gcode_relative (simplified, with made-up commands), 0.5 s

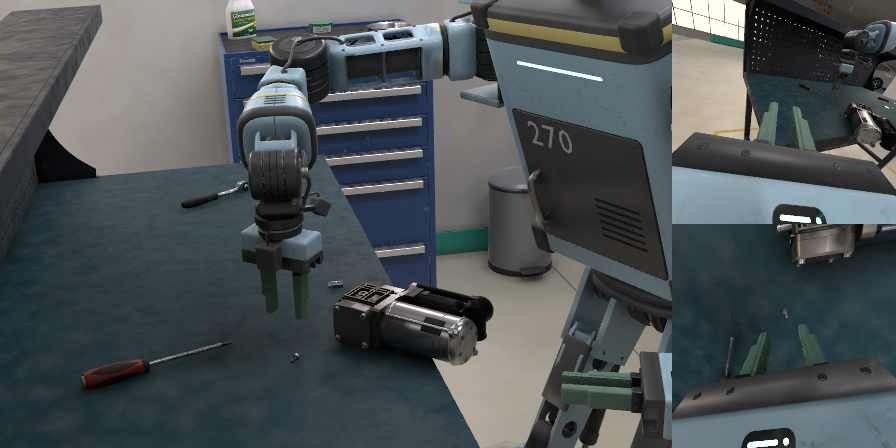R 513 -164 94, -2 -4 -100, -50 87 -2, 40. L 402 316 143, 72 -70 0, -70 -72 -1, 18. Base. Camera 1089 1014 697, -46 -82 -34, -86 51 -5

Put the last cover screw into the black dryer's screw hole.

T1 G91 G1 X-0.6 Y0.2 Z-11.0
